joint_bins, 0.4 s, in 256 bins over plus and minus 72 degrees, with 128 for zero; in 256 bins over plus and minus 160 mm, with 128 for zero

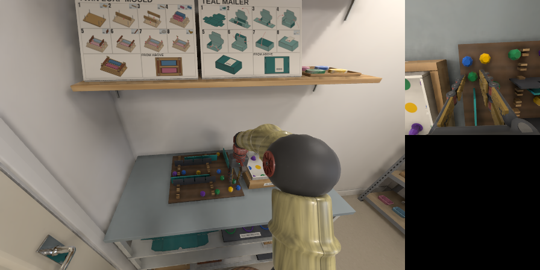R joints 21 1 28 96 1 55 -10, 510 -183 39, 0 1 -100, 21 98 1, 37. Torso joints 36. Base. Camera 60 162 706, 79 -26 -56, -31 -95 0

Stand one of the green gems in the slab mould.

128 128 129 129 128 127 128 40 128 128 128 128
